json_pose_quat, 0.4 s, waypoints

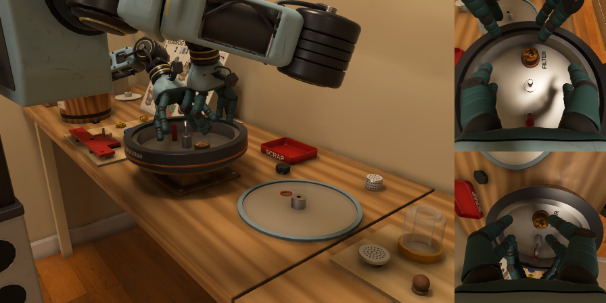R 350 -86 953, 16 9 -98, -99 5 -16, 53, tips 18 -34 132, 19 34 131, -19 34 131, -19 -34 131. L 343 -1 924, -8 -72 -69, -99 10 0, 112, tips 19 66 131, 19 -66 131, -19 -66 131, -19 66 131. Base. Camera -185 -729 1202, 62 69 -36, 74 -67 -2
{"right": {"position": [0.350, -0.086, 0.953], "rotation": [0.090, -0.688, 0.720, -0.022], "gripper": 0.053, "thumb": [0.018, -0.034, 0.132], "index": [0.019, 0.034, 0.131], "middle": [-0.019, 0.034, 0.131], "ring": [-0.019, -0.034, 0.131]}, "left": {"position": [0.343, -0.001, 0.924], "rotation": [0.292, 0.616, -0.684, 0.261], "gripper": 0.112, "thumb": [0.019, 0.066, 0.131], "index": [0.019, -0.066, 0.131], "middle": [-0.019, -0.066, 0.131], "ring": [-0.019, 0.066, 0.131]}, "base": [0.000, 0.000, 0.000]}

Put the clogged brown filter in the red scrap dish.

{"right": {"position": [0.336, -0.067, 0.946], "rotation": [0.061, -0.661, 0.748, -0.008], "thumb": [0.018, -0.035, 0.131], "ring": [-0.019, -0.034, 0.132]}}
